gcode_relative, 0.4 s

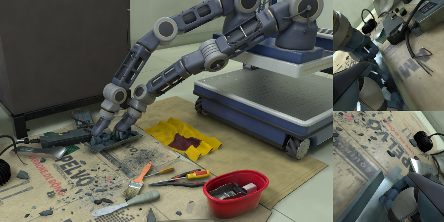R 813 -265 12, -19 7 -98, 98 -7 -20, 0, tips 18 37 68, 16 31 100, 5 37 63, -8 34 55. L 723 -279 4, -1 -11 -99, -100 -9 2, 20, tips 14 -16 90, 14 -61 91, 5 -37 59, -8 -34 52. Camera 1380 792 697, -59 -70 -41, -77 64 2

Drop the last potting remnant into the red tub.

T1 M100 (index) -0.5 1.1 0.2
T2 G91 G1 X0.0 Y-0.6 Z10.3 A0.0 B0.0 C0.0 S5.5
T2 M100 (thumb) 0.9 -3.2 -0.3
T2 M100 (index) 0.7 3.0 -1.2
T2 M100 (middle) 0.0 0.0 -1.5
T2 M100 (ring) 0.0 0.0 -1.2
